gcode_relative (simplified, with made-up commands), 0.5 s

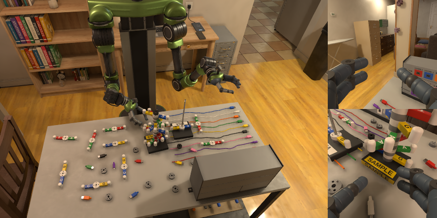R 495 -55 854, 70 51 -50, 67 -71 21, 44, tips 0 -31 146, 12 30 147, -12 30 146. L 571 436 1101, 82 58 -2, 57 -81 -14, 44, tips 0 31 145, 12 -30 147, -12 -30 147. Base. Camera 1358 -120 1837, -68 15 -72, 20 98 2

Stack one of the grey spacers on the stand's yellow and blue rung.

T1 G91 G1 X102.4 Y-48.5 Z-12.8 A-0.2 B-0.1 C-5.3 S43.8
T2 G91 G1 X0.3 Y-0.3 Z-0.1 A0.0 B0.0 C0.0 S44.4
